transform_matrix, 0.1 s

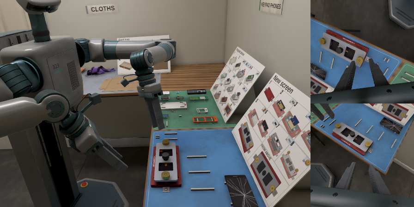R 493 -337 132, 42 33 -85, 63 -78 0, 42. L 539 -66 106, 23 -19 -95, -65 70 -29, 42. Camera 770 -853 576, -26 87 -42, 96 26 -7
right matrix: 0.655 0.631 0.416 0.493 0.535 -0.776 0.334 -0.337 0.533 0.004 -0.846 0.132; gripper: 0.042
left matrix: -0.724 -0.649 0.233 0.539 -0.689 0.701 -0.185 -0.066 -0.043 -0.295 -0.955 0.106; gripper: 0.042

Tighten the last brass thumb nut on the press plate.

right matrix: 0.655 0.630 0.416 0.493 0.535 -0.776 0.333 -0.337 0.533 0.005 -0.846 0.132
left matrix: -0.412 -0.866 0.282 0.530 -0.906 0.359 -0.223 -0.062 0.092 -0.347 -0.933 0.110
